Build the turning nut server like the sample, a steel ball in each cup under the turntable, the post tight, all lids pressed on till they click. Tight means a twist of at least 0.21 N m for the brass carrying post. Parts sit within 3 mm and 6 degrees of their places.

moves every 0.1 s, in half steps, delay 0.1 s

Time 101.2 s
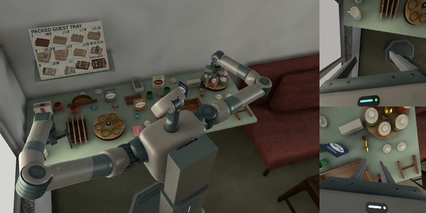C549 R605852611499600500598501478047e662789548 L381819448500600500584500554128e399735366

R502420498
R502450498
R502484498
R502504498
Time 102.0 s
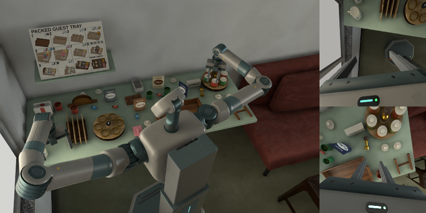C549 R605840611499600500598501478047e661788549 L381819448500600500584500554128e399735366

hold
R502514502
R504532504
R506564506
R506586504
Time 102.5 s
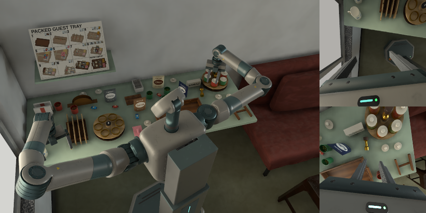C549 R606845612499600500598501478047e661788549 L381819448500600500584500554128e399735366

R504596502
R502586498
R500562498
R500538496
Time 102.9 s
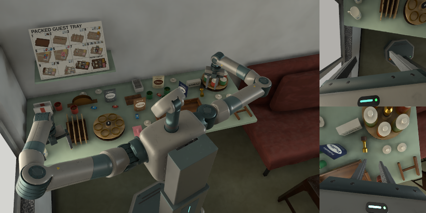C549 R606859613500600500598500478047e662789548 L381819448500600500584500554128e399735366

R500518498
R500508498
hold
hold
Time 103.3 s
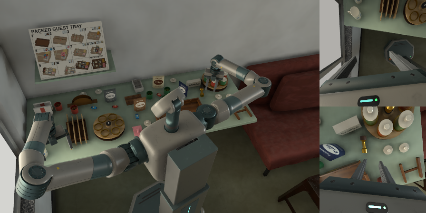C549 R606863612499600500598501478047e662789548 L381819448500600500584500554128e399735366

hold
R494506488
R488516478
R490532478500500498500
R494542486
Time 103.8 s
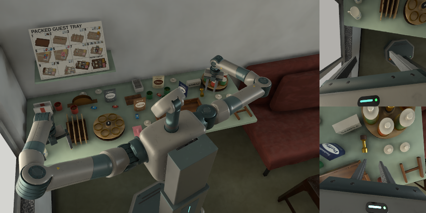C549 R605864611499600500598501478047e662789548 L381819448500600500584500554128e399735366

R498546494
R498544498
R500532498
hold
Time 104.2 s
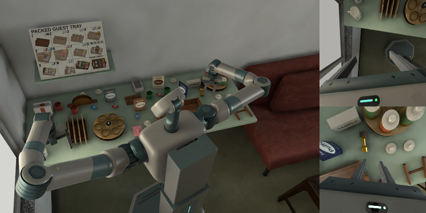C549 R604872610500600500598500478047e661790549 L381819448500600500584500554128e399735366

R500506498
hold
hold
hold
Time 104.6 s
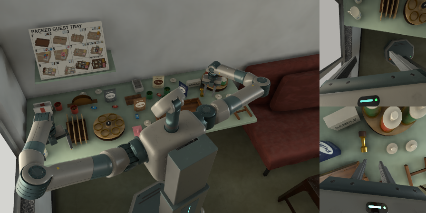C549 R604874610500600500598500478047e661790549 L381819448500600500584500554128e399735366

R500498498500500500472
hold
hold
hold
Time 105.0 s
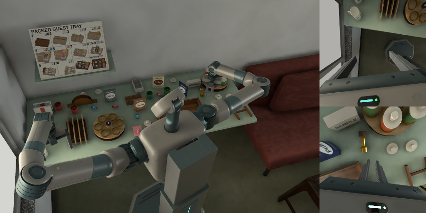C549 R604874610500600500598500478019e661790549 L381819448500600500584500554128e399735366

hold
hold
R502498498500500500528
hold
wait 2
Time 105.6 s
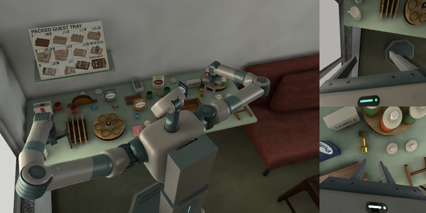C549 R604874610500600500598500478047e661790549 L381819448500600500584500554128e399735366

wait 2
R498498502498516500500
R496498506494536500500
R494498510490560498500
R492498514486576498500
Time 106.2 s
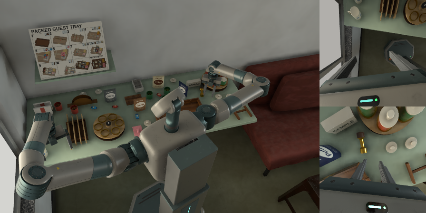C549 R604874610500600498594499467047e661790550 L381819448500600500584500554128e399735366

R494498516484590494500
R494498516482598492503
R492498516482600488500
R492498514482600486500
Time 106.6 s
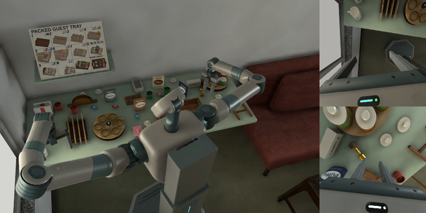C549 R603874613500599487559489420050e655791557 L381819448500600500584500554128e399735366

R494498514482600482500
R494498512482600478500e462502542
R492496512482600476500e458500542
R492496512482600472500e458498540
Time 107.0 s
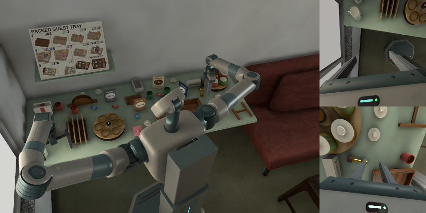C549 R601874616500597475504475403050e649792564 L381819448500600500584500554128e399735366

R492496512482598470500
R490496512482598468500
R490494510482596466500
R488494510482596462500
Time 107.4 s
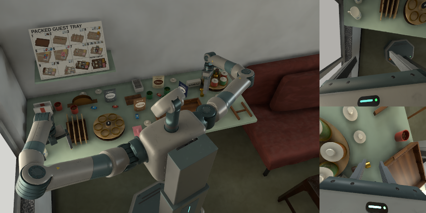C549 R600874618499593464446469421050e642792570 L381819448500600500584500554128e399735366

R486494510482594458500
R486494510482592456500
R486494510482588454500
R486494510484584456500e444500538
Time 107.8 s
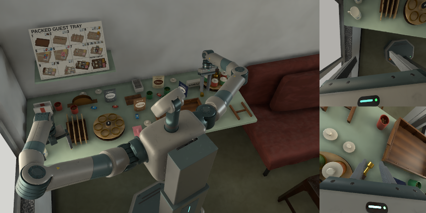C549 R598873620499589454408481465050e633794577 L381820448500600500584500554128e399735366

R486500508488568462500e452500530
R488504506490552470500
R494512502494530480500
R498518500
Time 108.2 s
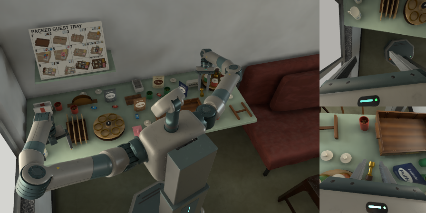C549 R596873622499585448400497497050e628794580 L381819448500600500584500554128e399735366

R500516500
R500510498
hold
hold
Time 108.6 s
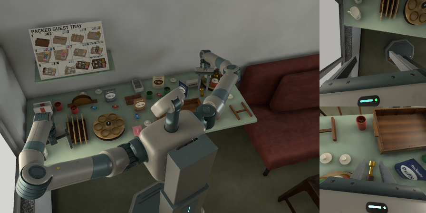C549 R595876622500585447400500501050e625795582 L381819448500600500584500554128e399735366

hold
R502510500
R502520500
R502534500
R502540500
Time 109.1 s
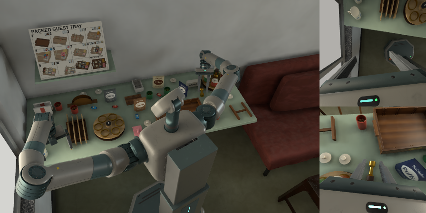C549 R596878622500585447400500501050e625796582 L381819448500600500584500554128e399735366

R502540500
R500536498
R500528498
R500520498
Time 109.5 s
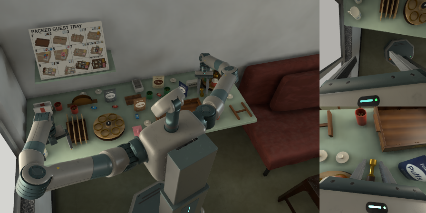C549 R596885622500585447400500501050e623800583 L381819448500600500584500554128e399735366

hold
hold
hold
R500498498500500500469
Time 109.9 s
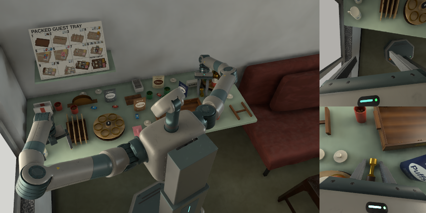C549 R596887622500585447400500501050e622800583 L381819448500600500584500554128e399735366

hold
hold
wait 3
R500486498
R502472498502500502500
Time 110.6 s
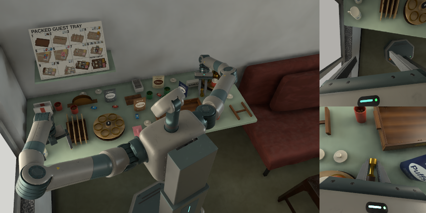C549 R596887622500585447400500501029e622800583 L381819448500600500584500554128e399735366

R502456498512492502500
R500450498524484502500
R498454498534474502500
R496462498540470506500
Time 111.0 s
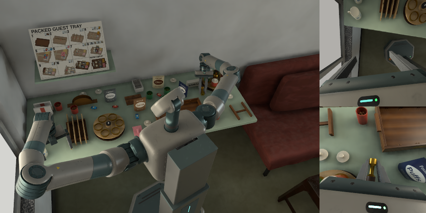C549 R596881622502589454400500495029e630795579 L381819448500600500584500554128e399735366

R496472498544464508500
R498478498546460512500
R498484496546456516500
R498488496546456518500
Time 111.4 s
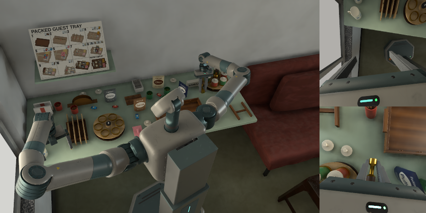C549 R595877622506597476403500477029e640792572 L381819448500600500584500554128e399735366

R498490494546456522500
R498492494546456524500
R498494492544454528500
R498494490542454530500
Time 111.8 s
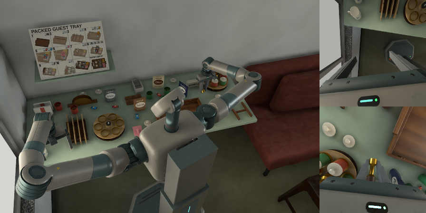C549 R595876622498600503412500453029e654791559 L381819448500600500584500554128e399735366

R500494490540454534500
R502496490538454536500e559498406
R504502490534454538500e552504412 Le498502502
R504508488532456540500
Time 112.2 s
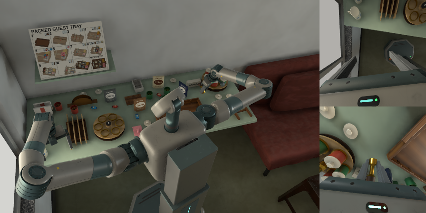C549 R595875620474593525430500428029e667790539 L381820448500600500584500554128e399736366

R506510492528460540500
R508512494524464538500e522522450
R508514496522470538500
R508518496520472538500
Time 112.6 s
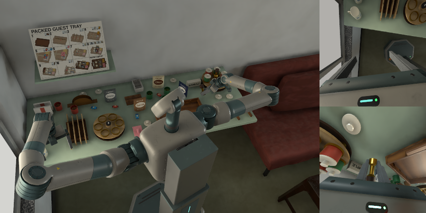C549 R595877619450582530447499415029e671791532 L381819448500600500584500554128e399735366

R508522494520476540500
R508526496520478540500e498556492
R504524496516484534500e494548502
R504522498512492524500e494530506
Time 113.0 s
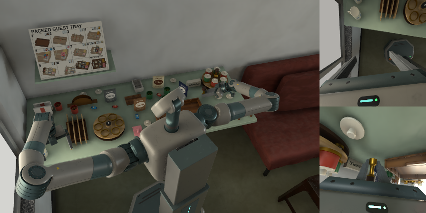C549 R596881618429564529461499408029e672800528 L381819448500600500584500554128e398735366

R502516498
hold
hold
R500498498
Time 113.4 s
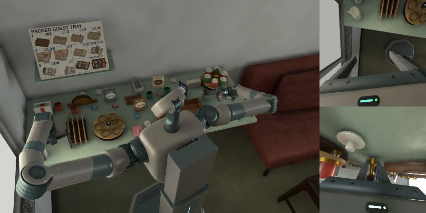C549 R597885618422555530464500407029e671804529 L381819448500600500584500554128e399736366

hold
hold
R500500498
R500502498e498496506
R500504498e496492512
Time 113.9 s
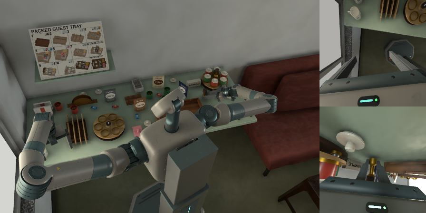C549 R597885618422555530464500407029e671804529 L381819448500600500584500554128e399736366

Re496490512
R500502498
R500498498500498500523
R500498498
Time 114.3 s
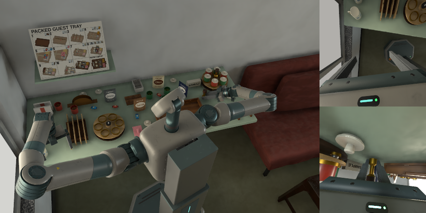C549 R597886618422555530464500407034e671802530 L381819448500600500584500554128e399735366

hold
hold
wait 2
R502474498e506486490
R502448498e510476484
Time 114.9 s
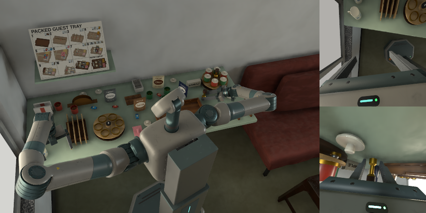C549 R597886618422555529465500406052e670802531 L381819448500600500584500554128e398735366

R500408498e516466472
R498386496502498498500e518462466
R498394496512488480500
R498424494522474460496
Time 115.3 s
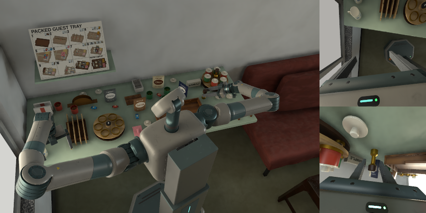C549 R597874618422555529465500406052e673798527 L381819448500600500584500554128e399735366

R496456494530456438500
R498476494534444428500
R502486496532434422500
R506488498528430422500
